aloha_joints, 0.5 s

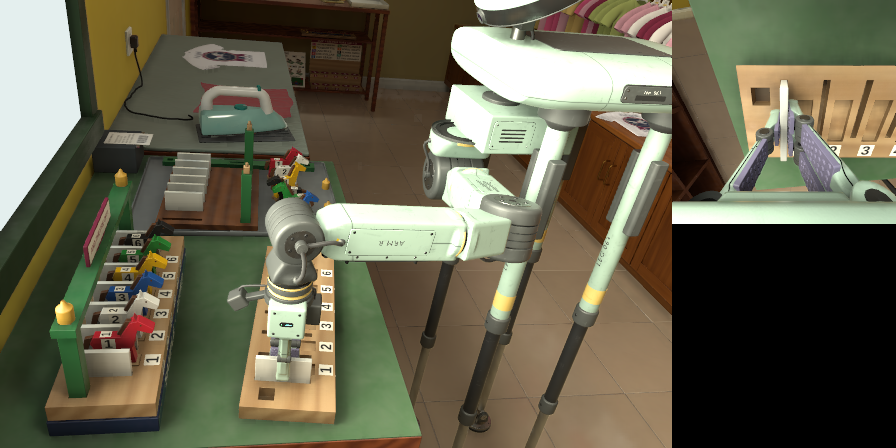R joints -85 102 86 79 79 96 16, 646 412 897, 0 0 -100, -20 -98 0, 6. Torso joints 603. Base. Camera 756 1028 1524, -23 -83 -50, -97 20 10
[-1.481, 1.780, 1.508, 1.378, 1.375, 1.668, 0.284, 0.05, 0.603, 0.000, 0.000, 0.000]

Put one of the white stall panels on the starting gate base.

[-1.480, 1.781, 1.507, 1.374, 1.369, 1.673, 0.286, 0.16, 0.603, 0.000, 0.000, 0.000]
